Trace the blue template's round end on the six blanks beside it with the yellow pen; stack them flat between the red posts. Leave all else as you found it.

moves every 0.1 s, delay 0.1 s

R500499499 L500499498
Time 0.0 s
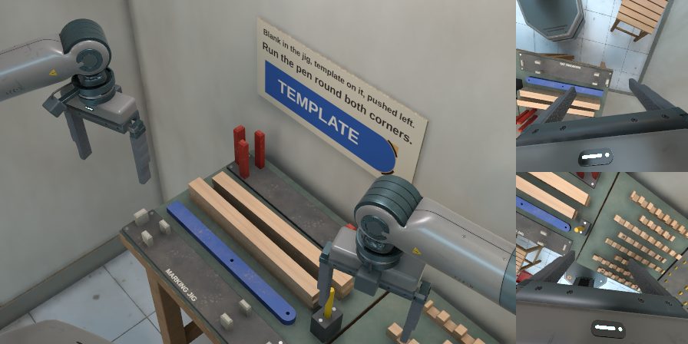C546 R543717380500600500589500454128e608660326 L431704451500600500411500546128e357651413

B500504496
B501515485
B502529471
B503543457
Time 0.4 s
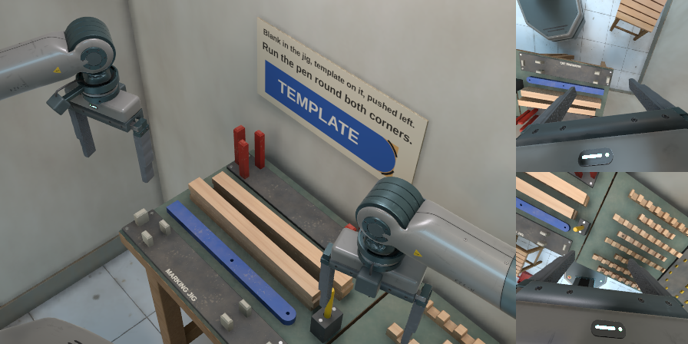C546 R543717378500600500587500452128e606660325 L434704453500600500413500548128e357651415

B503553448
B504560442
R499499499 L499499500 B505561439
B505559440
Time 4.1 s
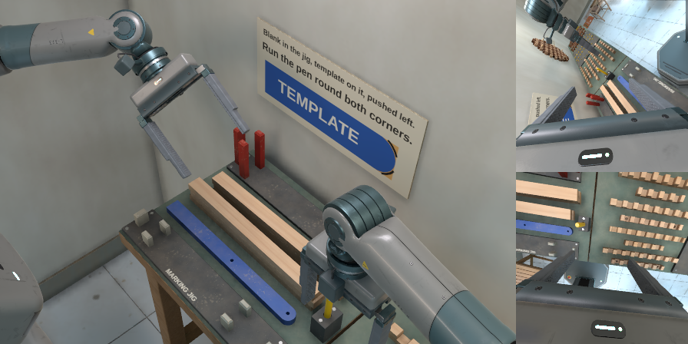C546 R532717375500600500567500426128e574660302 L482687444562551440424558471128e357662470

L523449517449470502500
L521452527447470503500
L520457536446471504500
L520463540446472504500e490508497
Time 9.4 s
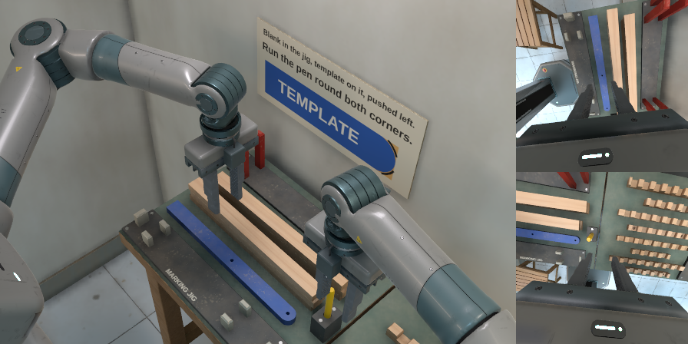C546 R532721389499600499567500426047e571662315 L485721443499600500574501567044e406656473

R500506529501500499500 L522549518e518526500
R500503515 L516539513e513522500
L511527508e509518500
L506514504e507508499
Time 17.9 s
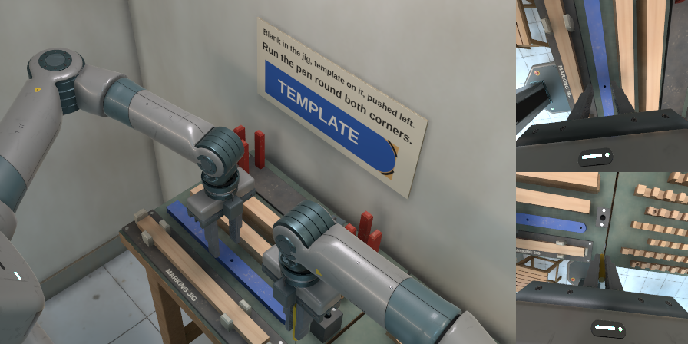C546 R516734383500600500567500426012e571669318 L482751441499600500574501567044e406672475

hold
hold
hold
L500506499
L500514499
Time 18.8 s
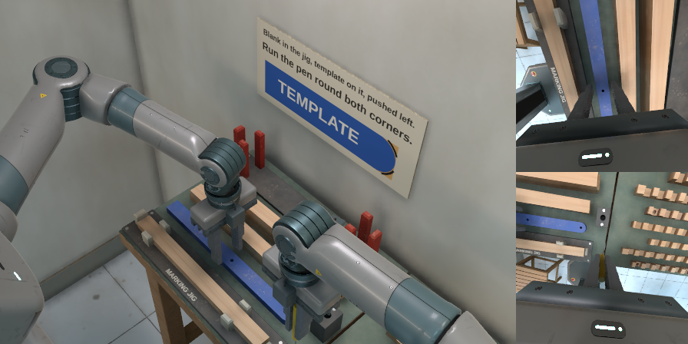C546 R516734383500600500567500426012e571669318 L483760442500600500574500567044e407676475

L500512499
hold
hold
L500499499500500500460
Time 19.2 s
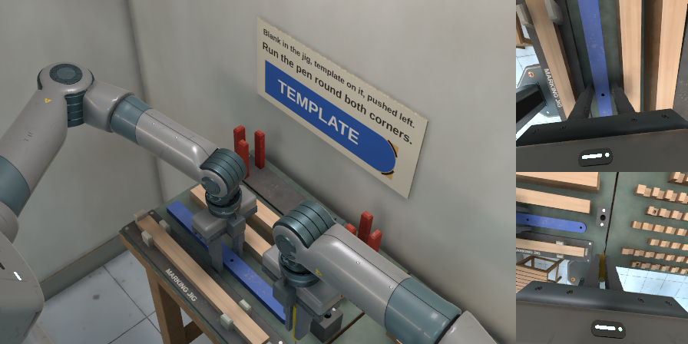C546 R516734383500600500567500426012e571669318 L483764441500600501574500568044e407680475

L500499499500500500460
L500499499500500500463
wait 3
L499494499
L499488499
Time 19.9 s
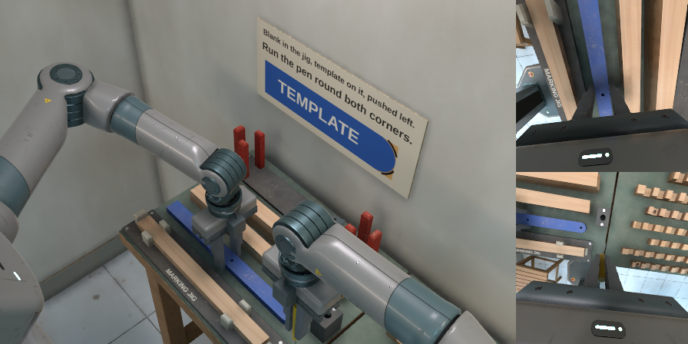C546 R516734383500600500567500426012e571669318 L483764441500600501574500568033e407680475

L500478499e499487500
L498471497e499482500
L491466490
L481468481
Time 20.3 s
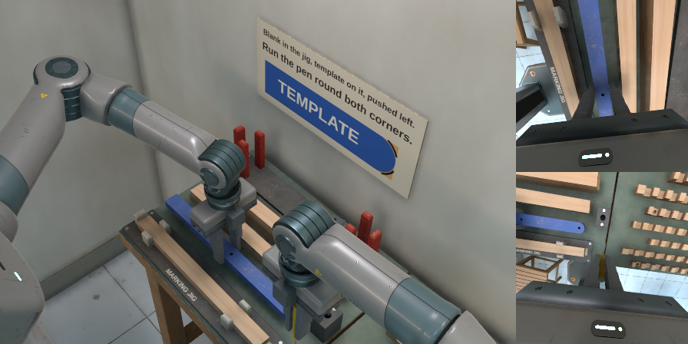C546 R516734383500600500567500426012e571669318 L483757441500600501574500568033e407676475

L470477472
L463489467500501501500
L467498471
L477502478
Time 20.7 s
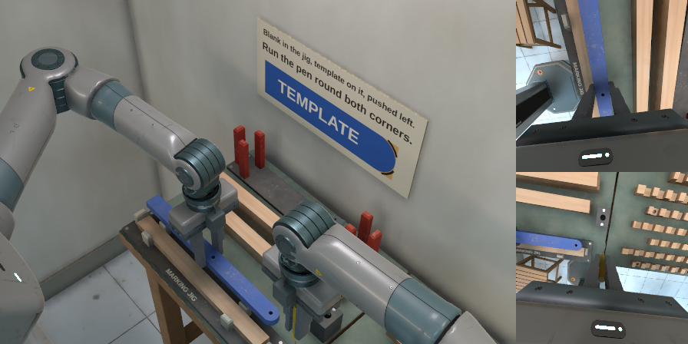C546 R516734383500600500567500426012e571669318 L473750432500600501574499567033e402672476

L487502488
hold
L498499498500500500500
hold
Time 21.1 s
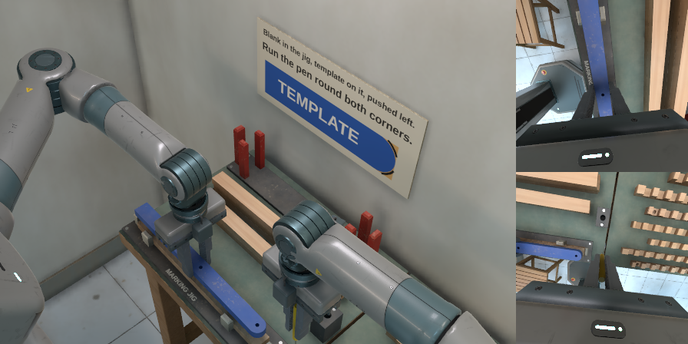C546 R516734383500600500567500426012e571669318 L469751428499600501574500567033e401672476

hold
L500505499
L500511499
L500516498
L500515499e503507500
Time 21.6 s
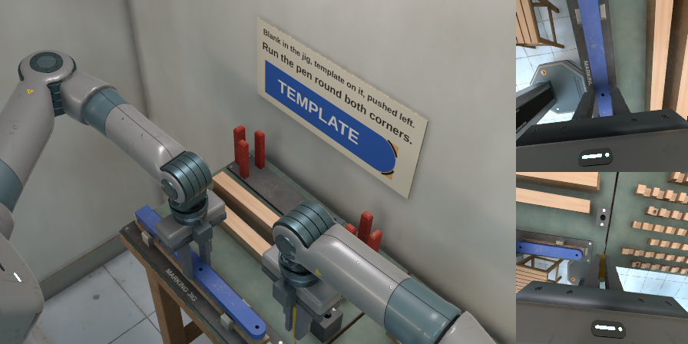C546 R516734383500600500567500426012e571669318 L469754428499600501574500567033e401674476

L498510499
L498504500
L498500500
hold
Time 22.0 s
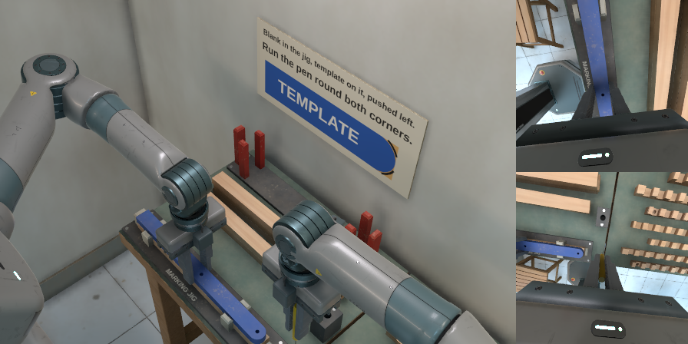C546 R516734383500600500567500426012e571669318 L469757428500600501574500567033e401675476

hold
R495501504
R490503511
R481506521500501501500
R475508527499501501500
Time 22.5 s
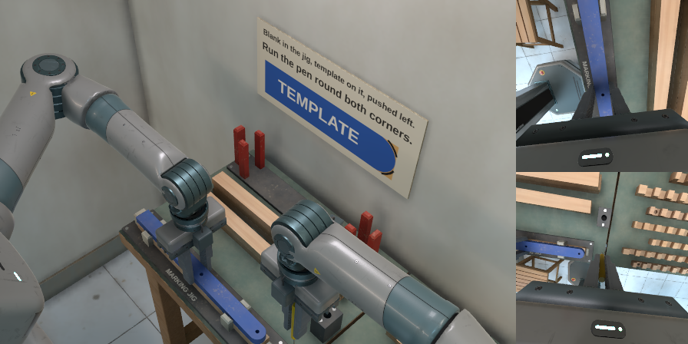C546 R515734384500600500567500426012e570669320 L469757428500600501574500567033e401675476

R474511527e485506535
R476514522500500501500e485507531
R482515513
R487514506
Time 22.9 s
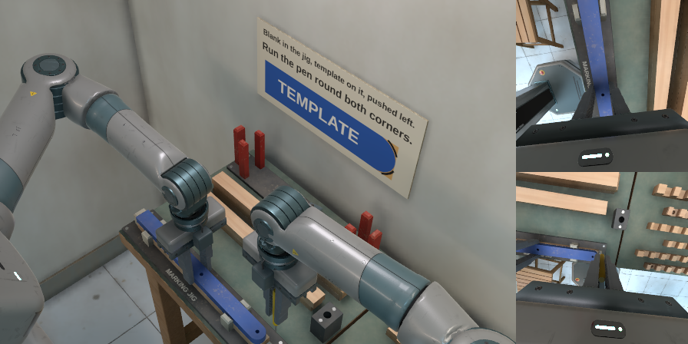C546 R507738393499600498567499425012e565671332 L469757428500600501574500567033e401675476

R493510501
R496506498
R498504498
R499504498
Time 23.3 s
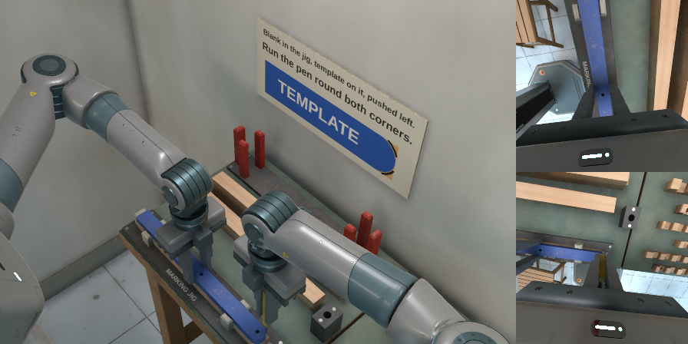C546 R504742395498600499567500425012e563674334 L469757428500600501574500567033e401675476

R499503496
R499502495
R499501495
R499501496
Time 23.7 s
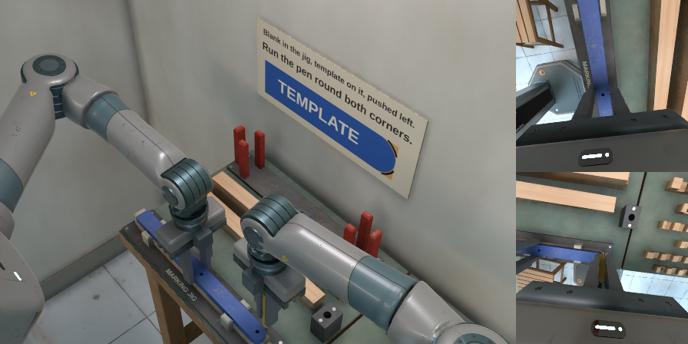C546 R504743394499600500567501425012e564674334 L469757428500600501574500567033e401675476

hold
hold
R499501496
R499501495
R498501493
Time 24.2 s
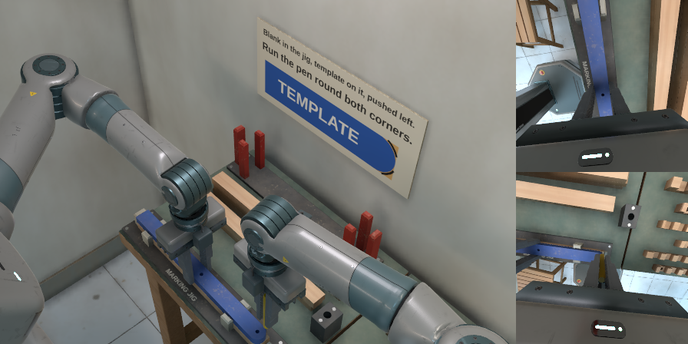C546 R504743394499600500567501425012e564674334 L469757428500600501574500567033e401675476

R498501493
R497500493
R497500494
R496498494
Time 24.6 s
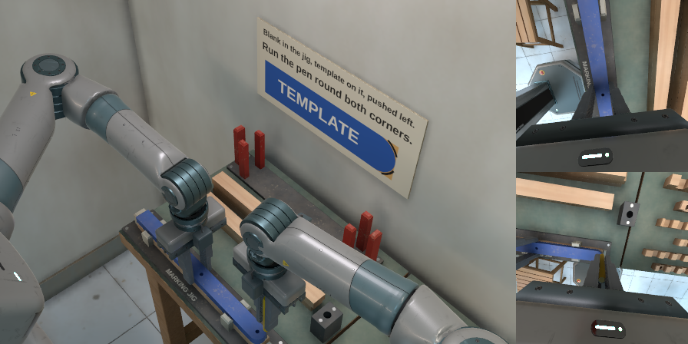C546 R504743392499600500567501425012e564674333 L469757428500600501574500567033e401675476

R495497494
R494496494
R494496495
R494498496
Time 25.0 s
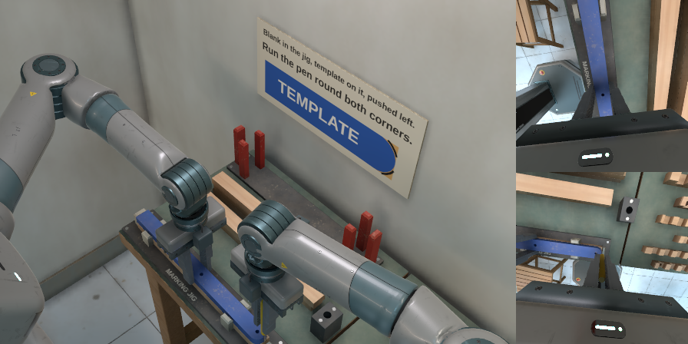C546 R502743390499600499567500425012e565674333 L469757428500600501574500567033e401675476

R495500497
R496502498
R498503499
R497503499
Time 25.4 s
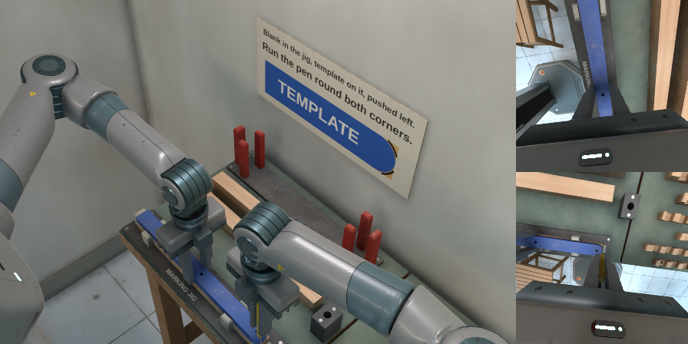C546 R501743389498600499567500425012e564674333 L469757428500600501574500567033e401675476

R496501499
R494501499
R493501499
R493501500
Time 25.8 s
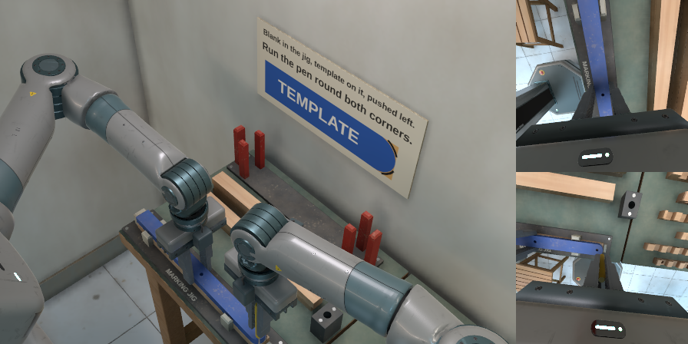C546 R500743389499600499567500425012e564674334 L469757428500600501574500567033e401675476

R493501501
R493500502
R494500502
R495498501
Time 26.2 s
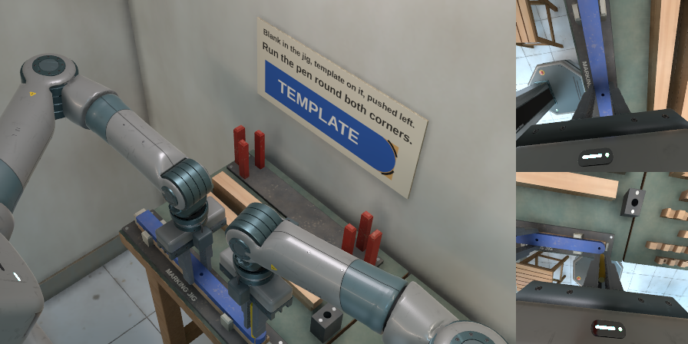C546 R498743389499600499567500425012e563674335 L469757428500600501574500567033e401675476

R496496499
R497490496
R501484492
R514479488
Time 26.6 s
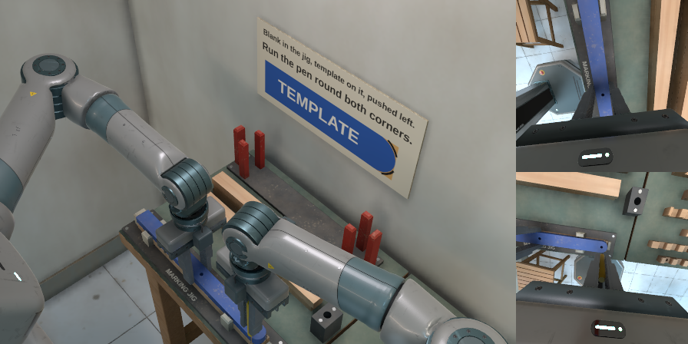C546 R497742390498600499567501425012e563674336 L469757428500600501574500567033e401675476

R528479484
R541483484
R545489485
R538493489
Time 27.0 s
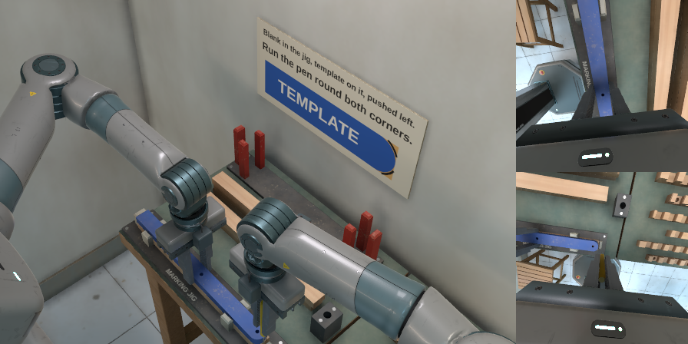C546 R505736385498600499567501425012e567670327 L469757428500600501574500567033e401675476

R527495492
R514497496
R506498498
hold
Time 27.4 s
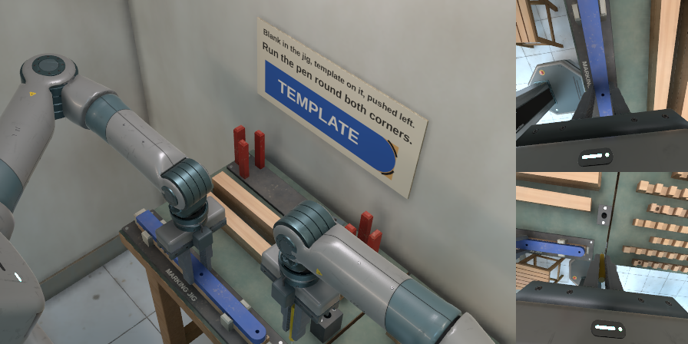C546 R516734383498600499567501425012e571670318 L469757428500600500574500567033e401675476

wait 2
L499498500
L500495499
L500491499
L500487499
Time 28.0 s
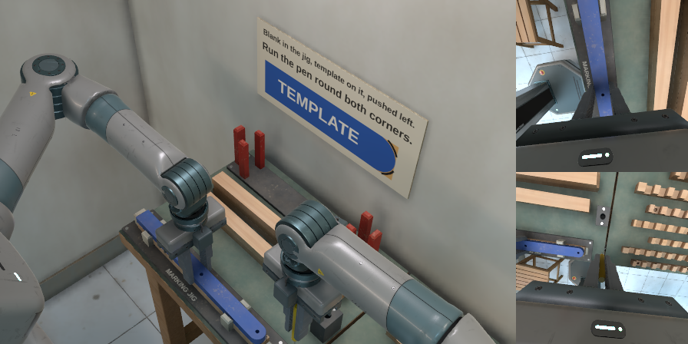C546 R516734383498600499567501425012e571670318 L469757428500600500574500567033e401675476

L500481499
L501477500
L509478507
L519485517
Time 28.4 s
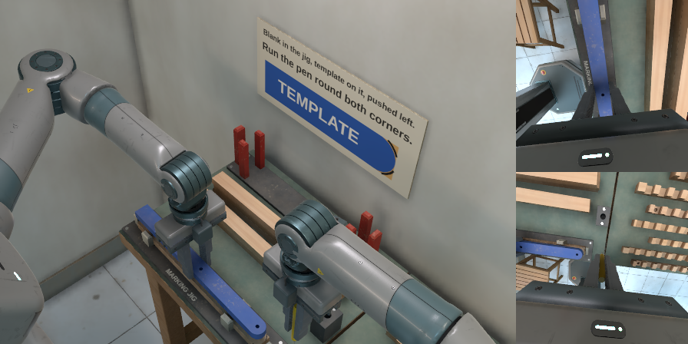C546 R516734383498600499567500425012e571670318 L469752428499600501574500567033e401672476

L530495527
L535504533e515503498
L530519528e515510498
Re499498501 L521531519501499499500e513516499
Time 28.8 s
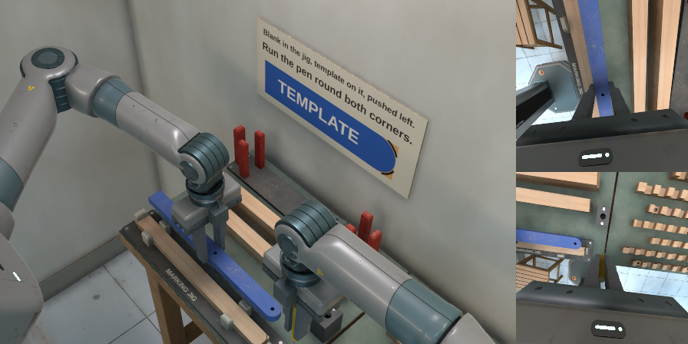C546 R516734383498600499567500425012e571670318 L477749436499600500574501567033e404671476

L510537510e509520499
L505532504
L501524501
L500515499
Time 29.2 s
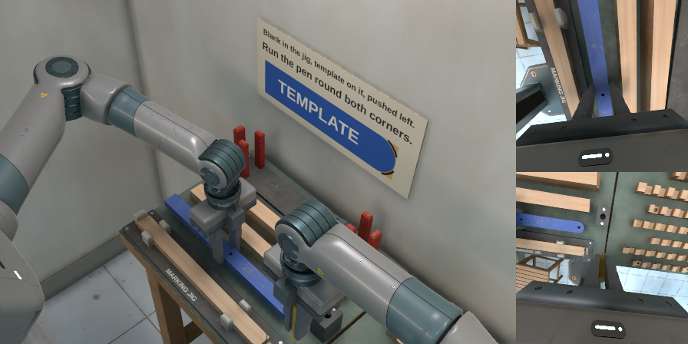C546 R516734383498600499567500425012e571669318 L483760442499600501574500568033e407676475

hold
hold
hold
hold
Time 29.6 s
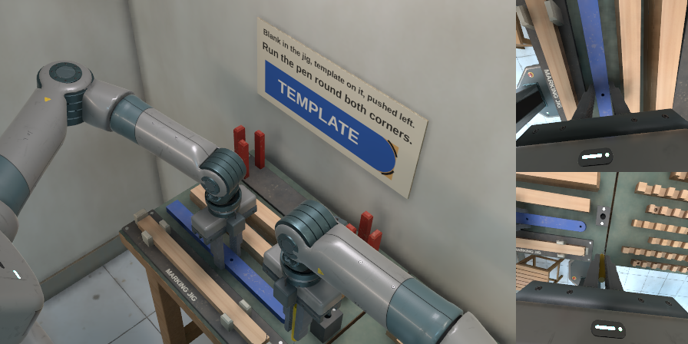C546 R516734383498600499567501425012e571669318 L483764442500600501574500568033e407679475

L500499499500500500511
hold
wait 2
L499495499
L499488499
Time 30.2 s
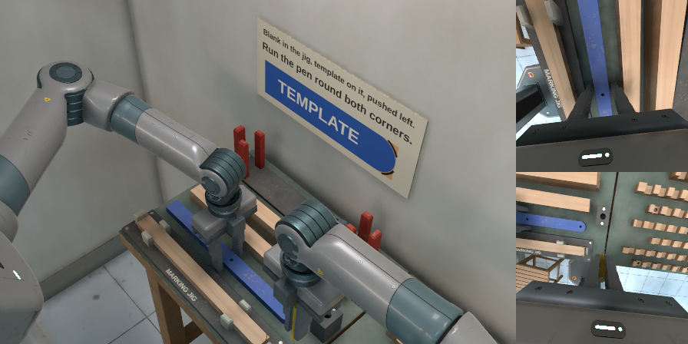C546 R516734383498600499567501425012e571669318 L483764442500600501574500568044e407679475

L495479495
L489471489
L478472479
L468481469500501500500
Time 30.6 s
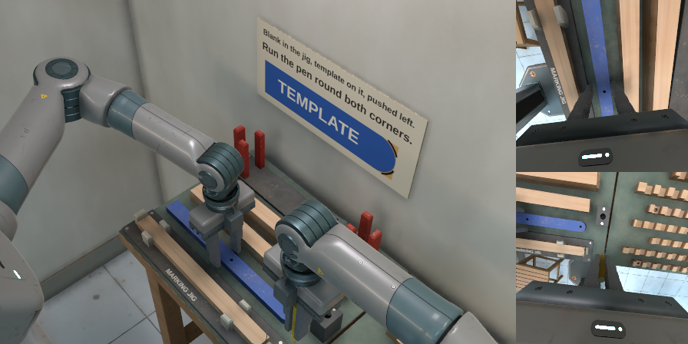C546 R516734383498600499567501425012e571669318 L481759440500600501574500568044e406676475

L464496466e488497502
L469511471
L480519481
L489521490
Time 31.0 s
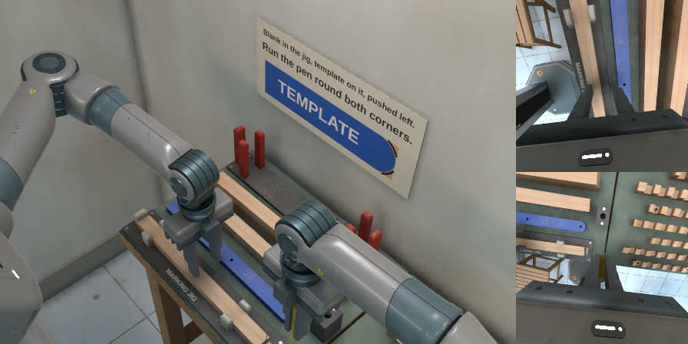C546 R516734383498600499567501425012e571669318 L471755430500600501574499567044e402674476

L496515496
L498508498
hold
hold
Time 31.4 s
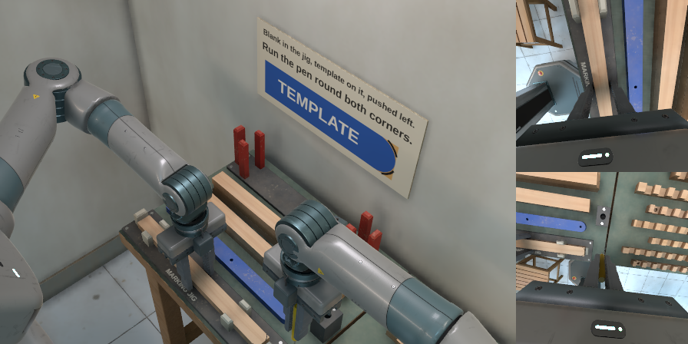C546 R516734383498600499567501425012e571669318 L469762428500600501574500567044e401678476

L500499499500500500460
L500499499500500500460
L500499499500500500460
hold
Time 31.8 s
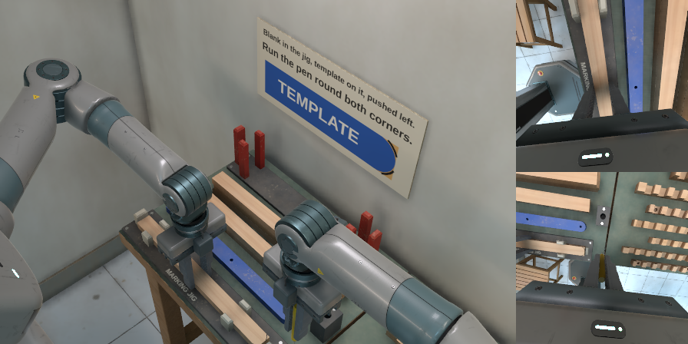C546 R516734383498600499567501425012e571669318 L468762428500600501574500567032e401678476

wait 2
L500497498
L500494498
L500489498
L500484499
L500476499
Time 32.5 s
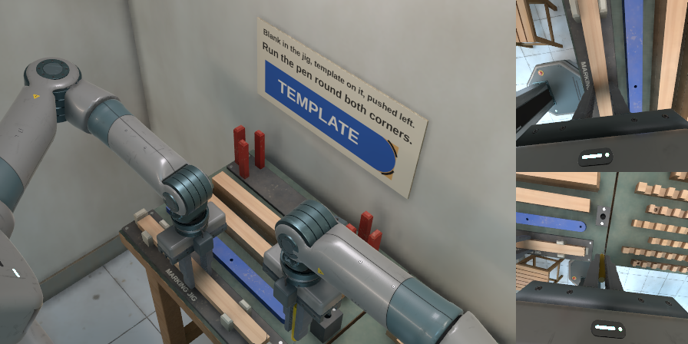C546 R516734383498600499567500425012e571669318 L469760428500600501574500567033e401677476

L500468499
L503459502
L508454507
L521458518
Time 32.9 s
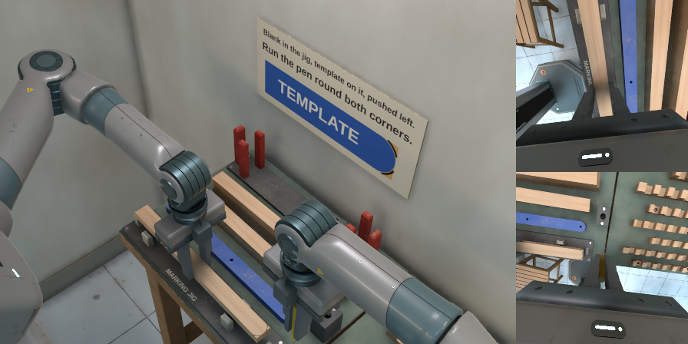C546 R516734383498600499567500425012e571669318 L469751428500600501574500567033e401672476

L534467528e514481496
L544474536
L548478540
L549479541
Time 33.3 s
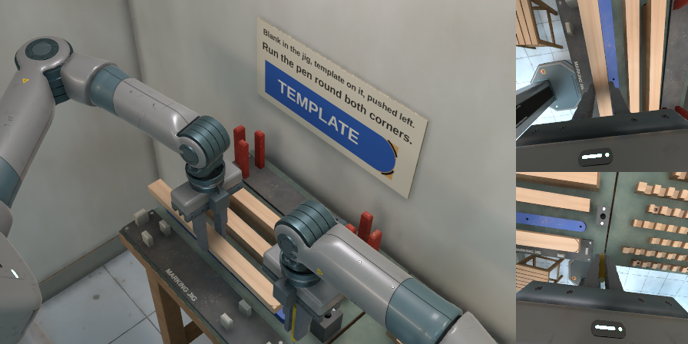C546 R516734383498600499567500425012e571669318 L478739437499600500574501567033e404665475

L549481541
L549484542e534494491
L550488542e538495489
L550492543
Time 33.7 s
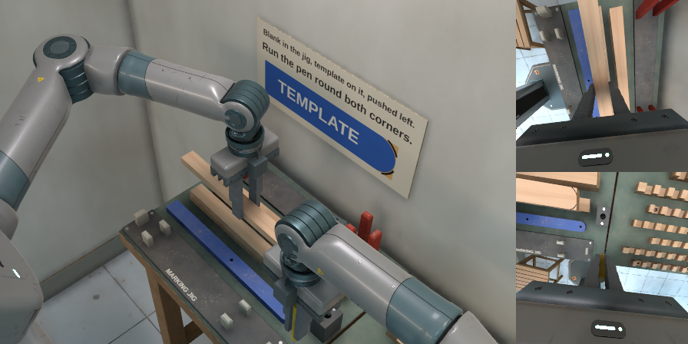C546 R516734383498600499567500425012e571669318 L495732452499600500574501567033e413663473

L550496543502499499500
L548500541
L543502537
L533503528
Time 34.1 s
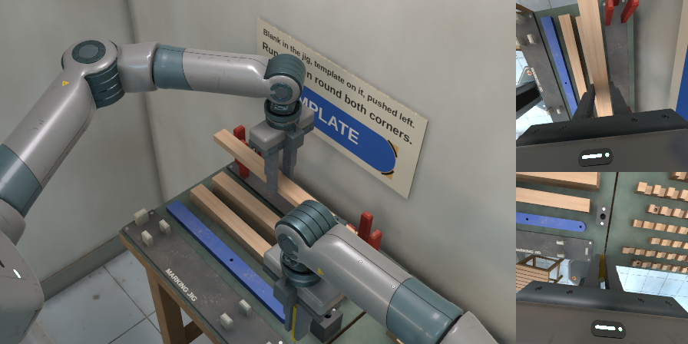C546 R516734383498600499567500425012e571669318 L512730467499600500574501567033e427663469

L523502519
L512501510
Le510498495
L500499501
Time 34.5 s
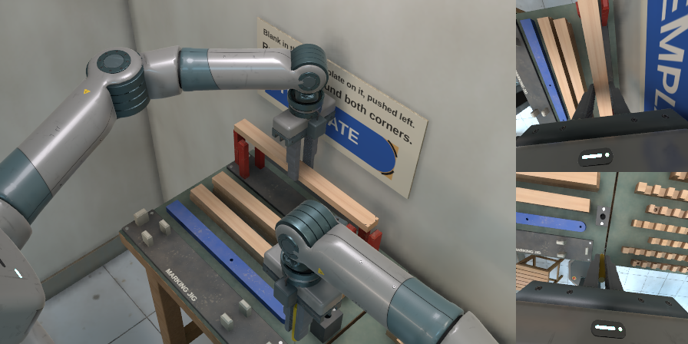C546 R516734383498600499567501425012e571669318 L522732475499600501574500568033e437665465

hold
hold
L499504499
L499510499
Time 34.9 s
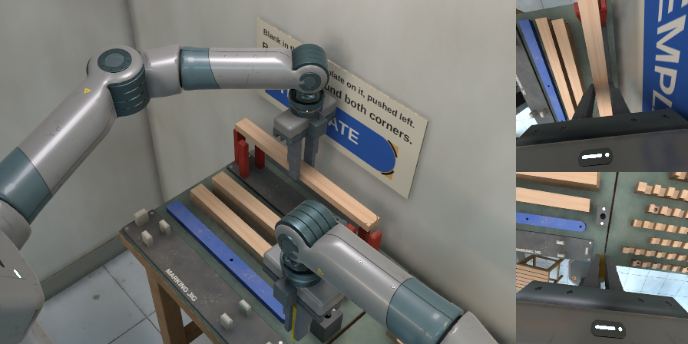C546 R516734383498600499567501425012e571669318 L522732476500600501574499568033e437664465

L499516499
L499521500500501500500
L499529500
L499536499
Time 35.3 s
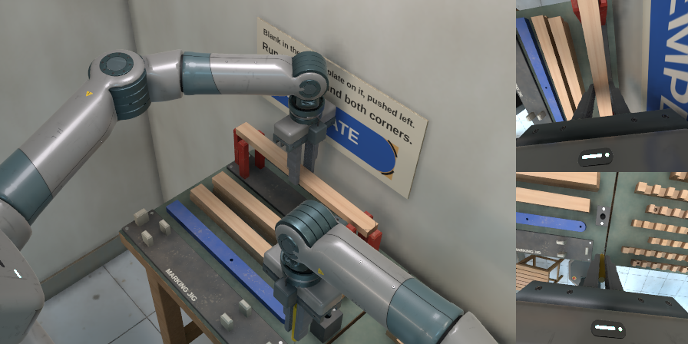C546 R516734383498600499567501425012e571669318 L522737476499600501574500567033e437667465

L499542499
L499542499
L499540499e504521498
L499534498
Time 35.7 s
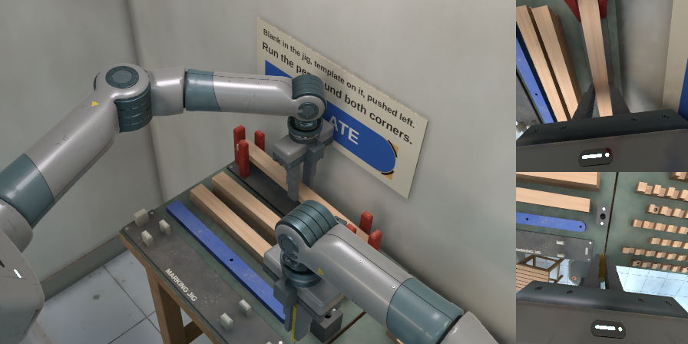C546 R516734383498600499567501425012e571669318 L522751476499600501574500567033e437675466

L499524499
L499515499
L499507499
hold
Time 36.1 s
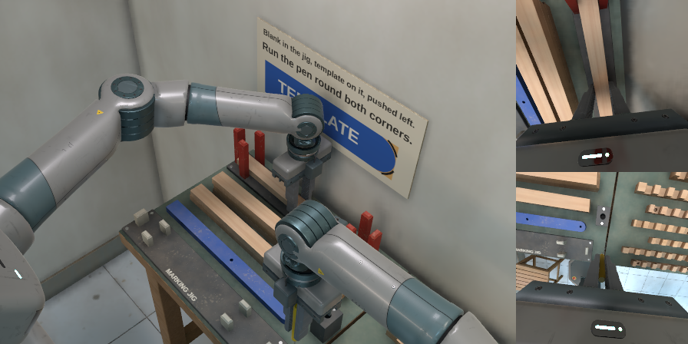C546 R516734383498600499567501425012e571669318 L522761476500600501574500567033e438680465

hold
hold
L499500499500500501511
L499499499
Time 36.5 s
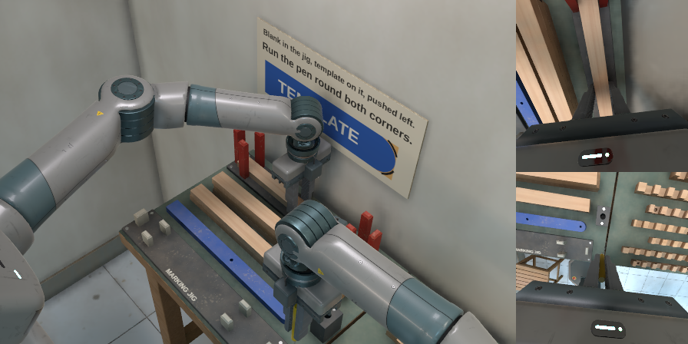C546 R516734383498600499567501425012e571669318 L522762476500600501574499567033e438680466

hold
hold
L500494499
L500486499
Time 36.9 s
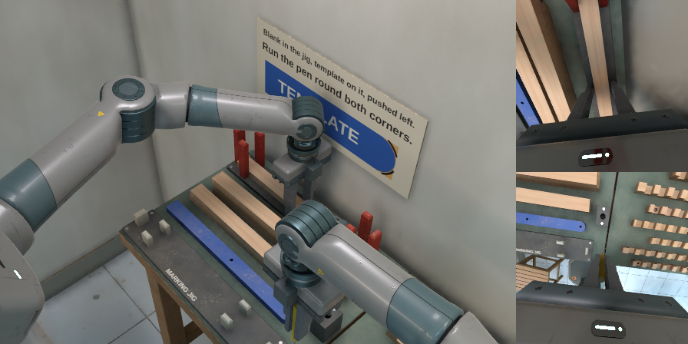C546 R516734383498600499567501425012e571669318 L522762476499600500574500567044e438680465

L500472499
L499457499
L493452491
L483458476500499500500e483476507
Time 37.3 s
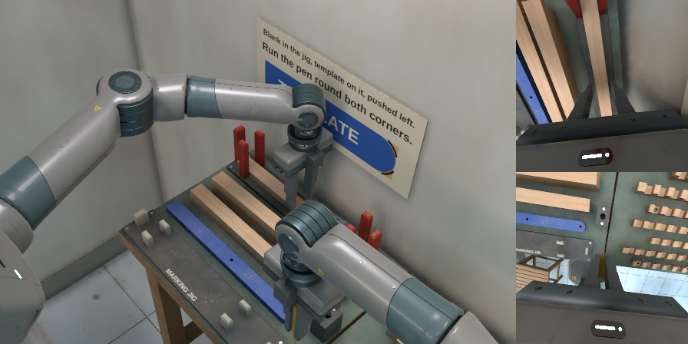C546 R516734383498600499567501425012e571669318 L522752476499600501574500567044e438676466

L473471462e477481510
L467484454500498500500e474487511
L469493458e478495509
L476497467499499500500e485497506
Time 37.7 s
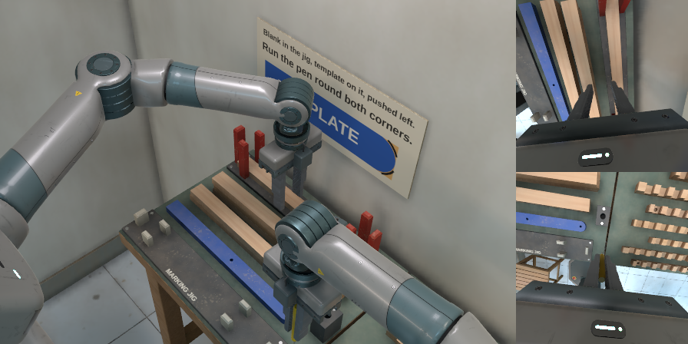C546 R516734383498600499567501425012e571669318 L514742463500600501573499568044e430669469

L485499479e493501503
hold
L497500495
hold
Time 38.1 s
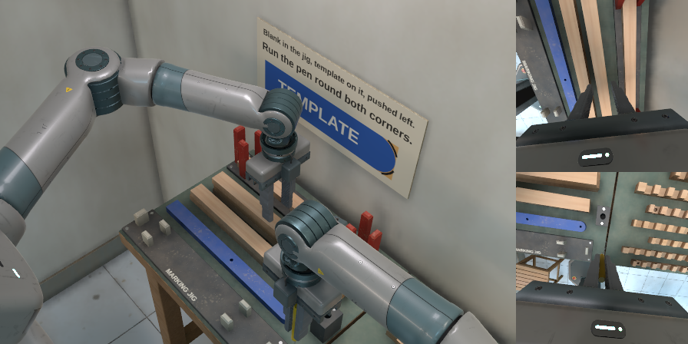C546 R516734383498600499567501425012e571669318 L509742457500600501573499568044e425668470

hold
hold
L500506499
L500514499
L500524499
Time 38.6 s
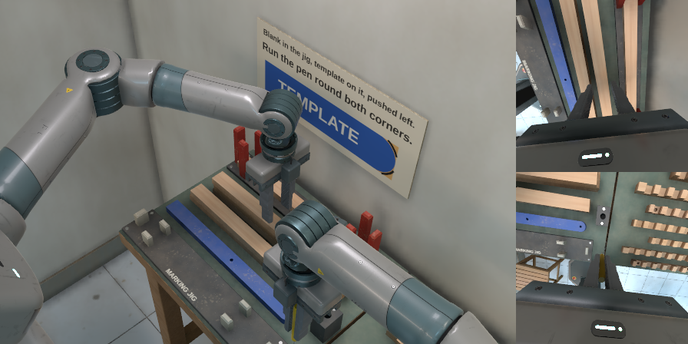C546 R516734383498600499567501425012e571669318 L509743457500600500573500568044e425668471

L500530499
L500528500
L499522499
L499512499
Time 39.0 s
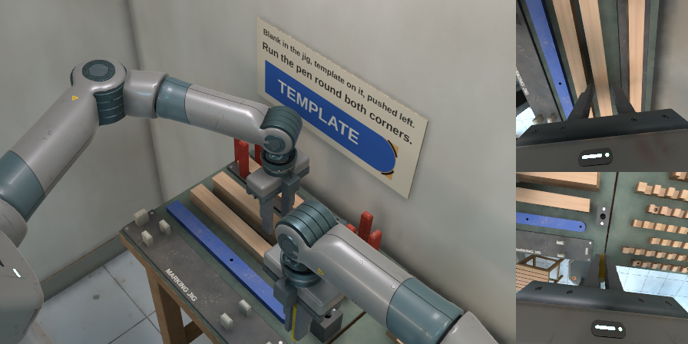C546 R516734383498600499567501425012e571669318 L509753457500600500573500569044e426674471

hold
hold
L500499499500499500460
L500498499500499500460
